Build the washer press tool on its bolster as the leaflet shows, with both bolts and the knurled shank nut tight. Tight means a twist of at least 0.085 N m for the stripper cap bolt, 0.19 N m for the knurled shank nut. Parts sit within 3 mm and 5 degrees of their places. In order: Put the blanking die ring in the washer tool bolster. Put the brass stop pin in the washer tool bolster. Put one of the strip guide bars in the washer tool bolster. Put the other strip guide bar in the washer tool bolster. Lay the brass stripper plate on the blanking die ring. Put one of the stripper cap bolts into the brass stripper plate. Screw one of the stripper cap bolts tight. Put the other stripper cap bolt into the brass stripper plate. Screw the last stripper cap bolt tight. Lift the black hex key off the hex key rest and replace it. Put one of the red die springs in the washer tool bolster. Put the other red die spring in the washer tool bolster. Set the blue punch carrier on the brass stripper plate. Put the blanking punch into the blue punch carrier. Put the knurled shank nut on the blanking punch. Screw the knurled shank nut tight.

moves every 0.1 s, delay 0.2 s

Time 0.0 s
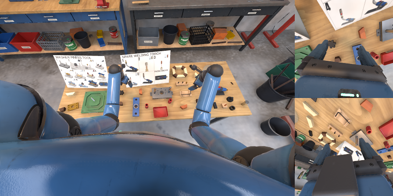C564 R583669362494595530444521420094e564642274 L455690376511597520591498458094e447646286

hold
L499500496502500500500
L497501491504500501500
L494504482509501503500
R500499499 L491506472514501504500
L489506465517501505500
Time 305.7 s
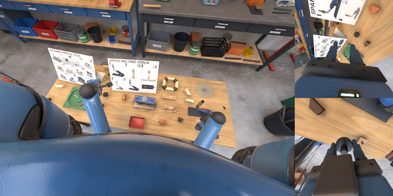C564 R592705291500600500589500545052e544649227 L419655350482577561505563423039e450650248

R449495511500465501500
R449495514501464501500
R449495516501465501500
R450495519500465501500
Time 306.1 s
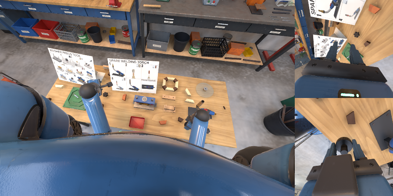C564 R567703295501600499549500587052e549647218 L419655350482577561505563423039e450650248

R451495522500465501500
R453495524500466501500
R456495525500467501500
R457495526500467501500
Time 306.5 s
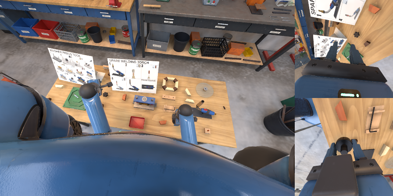C564 R548701302501600500503500600052e554649223 L419655350482577561505563423039e450650248

R456495529500466501500
R456495532500465500500
R457495535500464500500
R458495536500464501500
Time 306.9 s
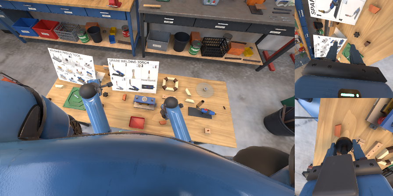C564 R529699313500600500453500588052e553650238 L419655350482577561505563423039e450650248

R459494537500464501500
R460494538501464501500
R463495538501466501500
R468497535500469501500
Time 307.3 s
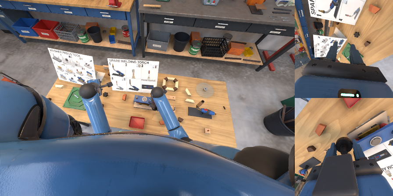C564 R508697331500600499410501543052e542646262 L419655350482577561505563423039e450650248

R473500530500474500500
R480505523501480500500
R487508516501486501500
R494509508501493501500
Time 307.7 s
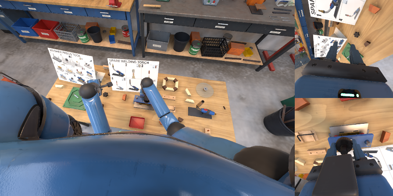C564 R495697345501600499400501500052e533639276 L419655350482577561505563423039e450650248

R498507502
R500504500
hold
hold
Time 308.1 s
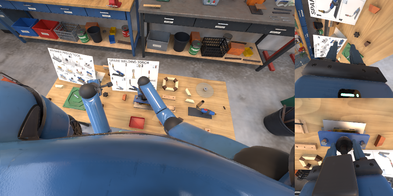C564 R493701348500600500400500490052e531638278 L419655350482577561505563423039e450650248

hold
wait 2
R501501500
R501504501
R500504501
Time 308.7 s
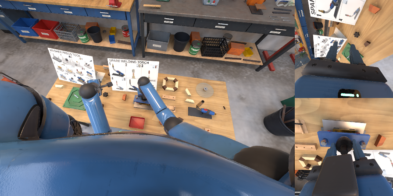C564 R493702348500600500400500490052e531638278 L419655350482577561505563423039e450650248

R500503501
R500503500
R500504500
R500504500
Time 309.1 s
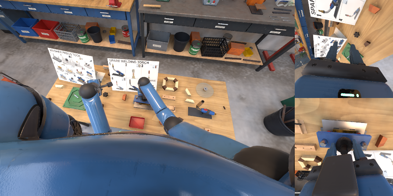C564 R493704349500600500400500490052e531638279 L419655350482577561505563423039e450650248

hold
hold
hold
R500499500500524500504
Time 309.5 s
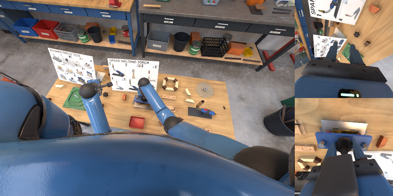C564 R493705349500600500400500491052e531638279 L419655351482577561505563423039e450650248

R500499500500548500500
R500498500500555500500
R500498500500555500500
R500498500500556500500
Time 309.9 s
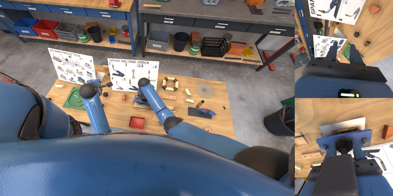C564 R493705349500600500404500527052e531638279 L419655350482577561505563423039e450650248

R500498500500557500500
R500498500500556500500
R500498500500556500500
R501498500500556500500
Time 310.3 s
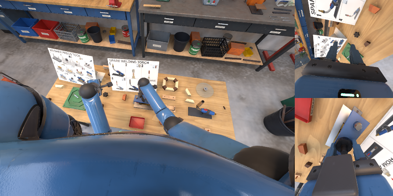C564 R493705349500600500467500595052e531638279 L419655350482577561505563423039e450650248

R501498500500556500500
R501498500500556500500
R500498500500556501500
R500498500500556501500
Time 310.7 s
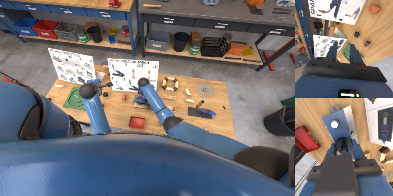C564 R493705349500600500550500586052e531638279 L419655350482577561505563423039e450650248

R501498500500556500500
R501498500500556500500
R501498500500556500500
R501498500500556500500
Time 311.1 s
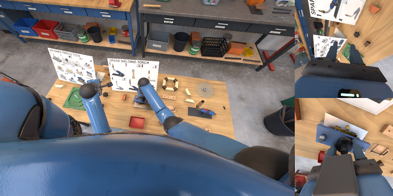C564 R493705349500600500598500518052e531638279 L419655350482577561505563423039e450650248

R500498500500557500500
R500498500500556500500
R500498499500556501500
R500498499500556500500
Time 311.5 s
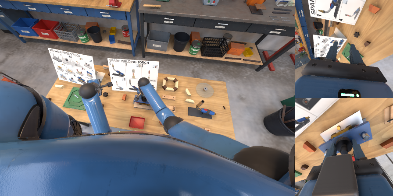C564 R493705349500600500584500445052e531637279 L419655350482577561505563423039e450650248

R500498500500556500500
R500498500500556500500
R500498500501556500500
R500498500501556500500
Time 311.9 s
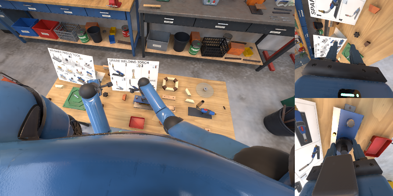C564 R493705349500600499513499401052e531638279 L419655350482577561505563423039e450650248

R500498500500552500500
R500498500500533500500
hold
hold
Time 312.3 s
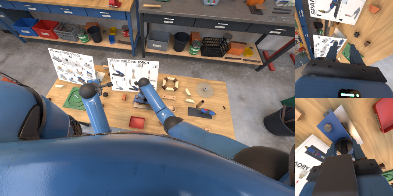C564 R493705349500600500431500428052e531638279 L419655350482577561505563423039e450650248

hold
R500499500500500500514
R500499500500499500507
hold
R500499500500495500500
R500499500500475500500
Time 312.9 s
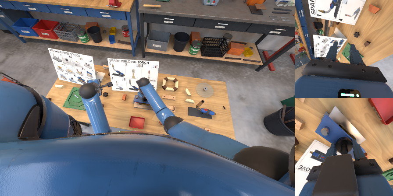C564 R493705349500600500428500430052e531638279 L419655350482577561505563423039e450650248

R501500499500455500500
R501500499500446500500
R500500500500443500500
R500500500500443500500
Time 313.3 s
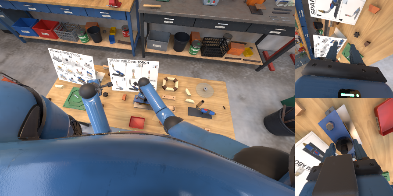C564 R493705349500600500468500405059e531638279 L419655350482577561505563423039e450650248

R500500500500443500500
R500500500500442500500
R500500500500443500500
R500500500500443500500
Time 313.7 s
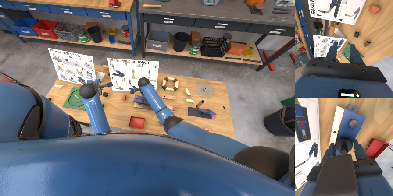C564 R493705349500600500553500415059e531638279 L419655350482577561505563423039e450650248

R500500500500443500500
R500499500500442500500
R500499499500442500500
R500500499500443500500
